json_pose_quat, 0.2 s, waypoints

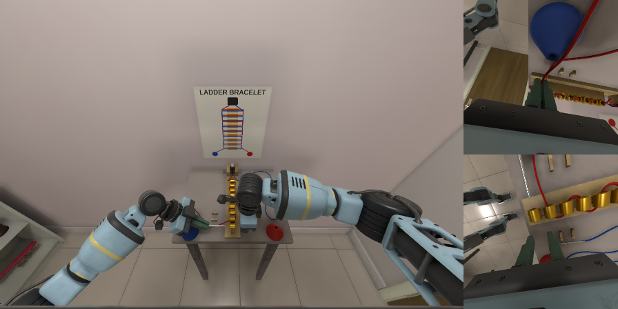R 403 -49 61, -1 1 -100, 100 0 -1, 26. L 404 98 57, 0 -71 -71, 100 -2 1, 3. Base. Head 0 40. Camera 137 0 621, 77 0 -64, 0 -100 0
{"right": {"position": [0.403, -0.049, 0.061], "rotation": [0.005, -0.708, -0.706, -0.001], "gripper": 0.026}, "left": {"position": [0.404, 0.098, 0.057], "rotation": [0.271, 0.661, 0.646, -0.268], "gripper": 0.003}, "base": [0.000, 0.000, 0.000], "head": [0.000, 0.699]}

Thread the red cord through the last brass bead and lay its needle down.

{"right": {"rotation": [0.006, -0.708, -0.706, -0.002]}, "left": {"position": [0.404, 0.099, 0.056], "rotation": [0.270, 0.659, 0.649, -0.269], "gripper": 0.000}}
